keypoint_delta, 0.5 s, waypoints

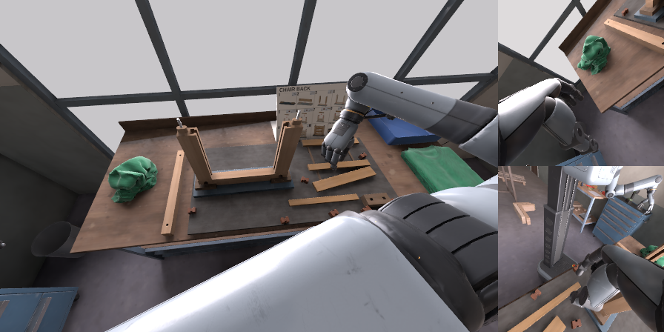R 301 458 339, 22 96 -18, -80 8 -59, 18, tips 17 22 123, 26 70 125, 6 44 75, -13 40 67. L -656 458 31, -11 97 -20, 13 -19 -97, 80, tips 17 1 123, 28 -94 125, 6 -95 125, -17 -95 121. Base. Head -24 55. Camera 742, 0 82 57, 100 0 0

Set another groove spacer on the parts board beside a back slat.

R501610503499500495505500501t500498500i500501500m500500500r500500500 L500610500501499496500501505t500500500i500500500m500500500r500500500 B500500500
